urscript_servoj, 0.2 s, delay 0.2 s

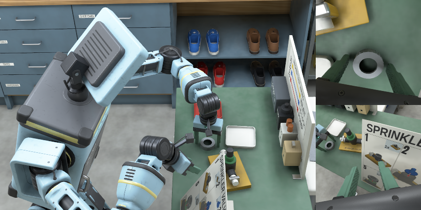R joints 105 44 -64 121 -100 77 32, 477 -95 259, 44 46 -77, 72 -70 -1, 42. L joints 93 50 -83 105 80 -88 142, 472 259 20, -1 0 -100, -100 4 1, 78. Torso joints 466. Base. Camera 699 -1218 1501, -21 73 -65, 97 23 -5
servoj([1.8402, 0.7659, -1.1182, 2.1149, -1.7448, 1.3492, 0.5510]) # right
rq_move(159) # right
servoj([1.6312, 0.8780, -1.4500, 1.8280, 1.3876, -1.5383, 2.4735]) # left
rq_move(74) # left
set_torso([0.466])
set_base([0.000, 0.000, 0.0000])

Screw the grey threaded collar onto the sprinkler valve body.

servoj([1.6227, 0.8769, -1.4528, 1.8243, 1.3795, -1.5290, 2.4713]) # left
